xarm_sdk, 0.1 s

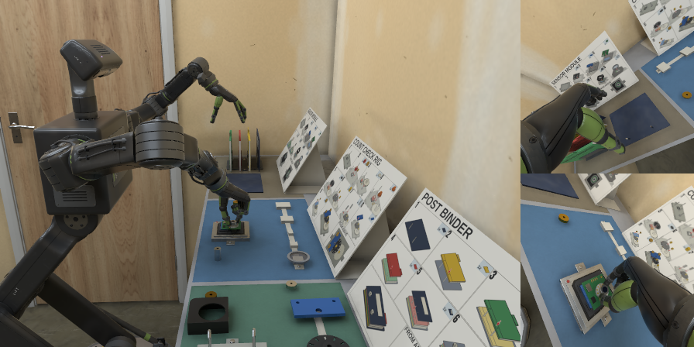R 432 -53 46, -1 0 -100, 83 55 -1, 6, tips 14 31 124, 16 62 125, 7 43 71, -10 40 63, -21 39 57. L 412 384 264, 1 0 -100, -100 0 -1, 96, tips 15 12 123, 21 -106 124, 4 -106 125, -13 -107 122, -28 -104 102. Base. Camera 446 -1166 565, 6 95 -32, 100 -6 1
right.set_servo_cartesian([432.2, -53.4, 45.6, -179.3, -0.4, 123.5])
right.set_gripper_position(56)
right.move_thumb(13.9, 31.4, 124.1)
right.move_index(15.5, 62.2, 125.1)
right.move_middle(6.7, 43.3, 71.4)
right.move_ring(-9.7, 40.1, 63.3)
right.move_little(-20.9, 39.2, 56.7)
left.set_servo_cartesian([412.2, 384.0, 263.7, -179.4, 0.0, -89.9])
left.set_gripper_position(850)
left.move_thumb(15.1, 12.0, 123.1)
left.move_index(21.1, -105.6, 124.2)
left.move_middle(4.0, -106.2, 125.3)
left.move_ring(-12.5, -106.9, 121.5)
left.move_little(-28.1, -104.4, 102.2)
base.move(0.0, 0.0, 0.0)

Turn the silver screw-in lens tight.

right.set_servo_cartesian([433.0, -53.0, 46.0, -179.4, 0.3, 99.1])
right.set_gripper_position(0)
right.move_thumb(16.1, 42.6, 120.9)
right.move_index(17.3, 51.2, 122.4)
right.move_middle(6.7, 43.3, 69.2)
right.move_ring(-9.7, 40.1, 60.3)
right.move_little(-20.4, 40.1, 55.2)
left.set_servo_cartesian([412.3, 383.4, 264.4, -179.4, 0.0, -90.0])
